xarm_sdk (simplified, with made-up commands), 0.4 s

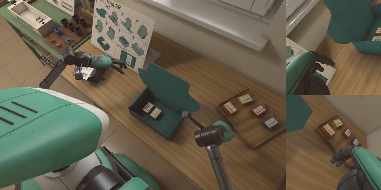R 459 -256 106, -8 -6 -99, 99 -16 -7, 68, tips 15 5 124, 24 88 125, 6 88 125, -10 40 66, -22 39 60. L 420 275 127, 15 -10 -98, -81 56 -18, 96, tips 16 3 124, 21 -98 126, 0 -119 121, -12 -99 122, -28 -98 106. Base. Camera 142 -258 870, 33 39 -86, 65 -75 -9
right.set_servo_cartesian([458.7, -256.1, 106.4, -175.8, 4.0, 81.3])
right.set_gripper_position(600)
right.move_thumb(15.1, 5.4, 124.5)
right.move_index(23.9, 88.0, 125.4)
right.move_middle(6.4, 88.5, 125.4)
right.move_ring(-9.9, 40.3, 66.0)
right.move_little(-21.6, 38.9, 59.6)
left.set_servo_cartesian([420.0, 274.7, 127.0, -169.7, 0.3, -124.6])
left.set_gripper_position(850)
left.move_thumb(15.6, 2.7, 124.2)
left.move_index(21.3, -98.0, 126.3)
left.move_middle(0.1, -118.7, 121.2)
left.move_ring(-12.2, -98.8, 121.8)
left.move_little(-27.6, -97.5, 105.9)
base.move(0.0, 0.0, 0.0)

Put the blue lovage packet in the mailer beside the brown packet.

right.set_servo_cartesian([538.4, -358.1, 101.4, -180.0, 4.0, 74.7])
right.set_gripper_position(602)
right.move_thumb(15.1, 5.2, 124.4)
right.move_index(23.8, 87.8, 125.4)
right.move_middle(6.3, 87.8, 125.4)
right.move_ring(-10.0, 40.6, 65.6)
right.move_little(-21.2, 39.0, 58.9)
left.set_servo_cartesian([420.2, 274.8, 126.9, -169.7, 0.4, -124.6])
left.set_gripper_position(849)
left.move_thumb(15.6, 2.9, 124.2)
left.move_index(21.3, -97.3, 126.7)
left.move_middle(0.5, -118.1, 121.2)
left.move_ring(-12.3, -99.3, 121.8)
left.move_little(-27.8, -98.6, 105.4)
